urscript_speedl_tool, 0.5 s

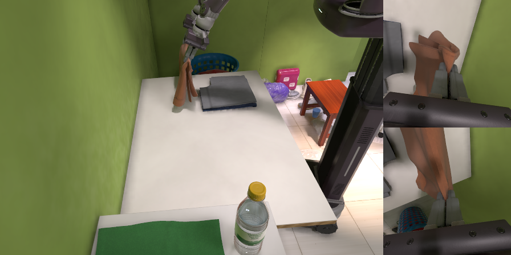R -56 512 1278, -45 89 7, -89 -45 -6, 6. L -46 512 1070, -45 89 -3, -89 -45 -5, 8. Base. Camera 776, -3 65 76, 100 5 0

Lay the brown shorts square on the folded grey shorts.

speedl(in_tool([0.002, -0.035, 0.021, 0.00, 0.00, 0.00]), a=5) # right
rq_move(241) # right
speedl(in_tool([-0.002, -0.036, 0.022, 0.00, 0.00, 0.00]), a=5) # left
rq_move(254) # left
set_base([0.000, 0.000, 0.000])
